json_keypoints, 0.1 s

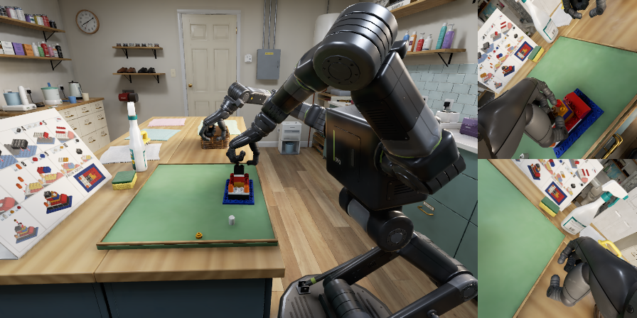R 512 -295 114, 4 1 -100, 99 10 4, 12, tips 18 28 106, 17 66 107, 6 43 74, -10 40 66, -21 39 60. L 419 -60 99, -1 0 -100, -92 39 1, 12, tips 18 -27 106, 17 -66 108, 6 -43 74, -10 -40 66, -21 -39 59. Base. Camera 513 646 392, -11 -93 -35, -99 11 1
{"right": {"points": [507.7, -295.3, 233.7, 496.3, -296.2, 113.2, 528.5, -292.8, 114.4], "thumb": [17.5, 27.5, 105.9], "index": [17.3, 66.4, 107.5], "middle": [6.5, 43.5, 74.4], "ring": [-9.9, 40.1, 65.9], "little": [-21.1, 39.1, 59.5]}, "left": {"points": [420.0, -60.2, 218.8, 403.9, -53.9, 99.0, 433.7, -66.5, 98.7], "thumb": [17.6, -27.4, 106.0], "index": [17.3, -66.3, 107.6], "middle": [6.2, -43.2, 74.2], "ring": [-10.2, -39.9, 65.9], "little": [-21.4, -39.0, 59.1]}, "base": [0.0, 0.0, 0.000]}

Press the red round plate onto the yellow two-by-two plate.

{"right": {"points": [507.8, -295.2, 233.6, 496.2, -296.1, 113.1, 528.7, -292.7, 114.4], "thumb": [17.4, 28.1, 105.7], "index": [17.1, 66.4, 107.5], "middle": [6.5, 43.5, 74.6], "ring": [-10.0, 39.4, 65.4], "little": [-20.8, 39.2, 59.3]}, "left": {"points": [420.4, -60.6, 212.8, 404.2, -54.1, 93.0, 434.0, -66.7, 92.6], "thumb": [17.6, -27.5, 106.0], "index": [17.2, -66.2, 107.5], "middle": [6.2, -43.2, 74.3], "ring": [-10.2, -40.0, 66.1], "little": [-21.1, -39.0, 59.1]}, "base": [0.1, -0.1, 0.000]}
